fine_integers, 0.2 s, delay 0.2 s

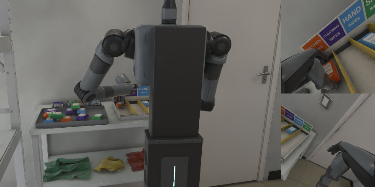R 424 -315 252, 0 0 -100, 100 0 0, 96, tips 17 -13 122, 29 106 123, 6 107 125, -18 107 121. L 601 182 30, 12 2 -99, -97 -20 -12, 70, tips 17 -3 123, 28 -90 125, 6 -90 125, -13 -40 66. Base. Camera -1057 233 511, 97 -10 -24, -10 -99 2
42402,-31538,25182,-22211,-22212,4,9600,1685,-1269,12194,2906,10595,12350,560,10699,12462,-1797,10678,12108,60150,18178,2956,-23617,19314,-1271,7038,1675,-325,12348,2751,-9001,12473,560,-9025,12460,-1314,-4047,6606,0,0,0

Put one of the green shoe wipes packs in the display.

42400,-31537,25182,-22208,-22214,2,9600,1682,-1267,12194,2905,10594,12350,560,10697,12462,-1797,10676,12109,58246,18785,6794,-23906,18938,-1264,7314,1730,-188,12346,2807,-9184,12471,560,-9184,12457,-1316,-4049,6609,4,1,-1
